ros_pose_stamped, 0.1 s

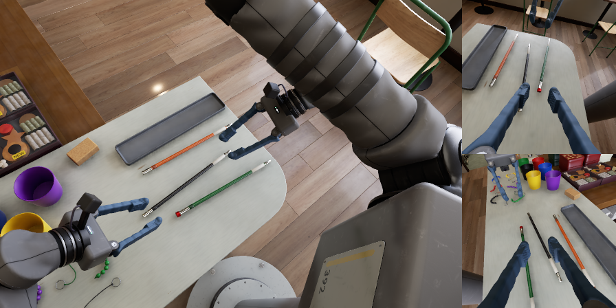R 341 -284 139, 51 63 -58, 79 -62 2, 36. L 427 -52 118, -36 -71 -60, -90 43 3, 36. Camera 269 58 763, 9 -46 -89, -89 -43 13
right_pose: {position: {x: 0.3410, y: -0.2840, z: 0.1390}, orientation: {x: -0.798, y: -0.393, z: -0.414, w: 0.193}}
right_gripper: {position: 0.0359}
left_pose: {position: {x: 0.4275, y: -0.0524, z: 0.1182}, orientation: {x: 0.481, y: -0.755, z: 0.226, w: 0.385}}
left_gripper: {position: 0.0364}

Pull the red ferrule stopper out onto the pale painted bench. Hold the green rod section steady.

right_pose: {position: {x: 0.3429, y: -0.2333, z: 0.1040}, orientation: {x: -0.781, y: -0.423, z: -0.403, w: 0.219}}
left_pose: {position: {x: 0.4098, y: -0.0787, z: 0.0921}, orientation: {x: 0.457, y: -0.768, z: 0.224, w: 0.389}}
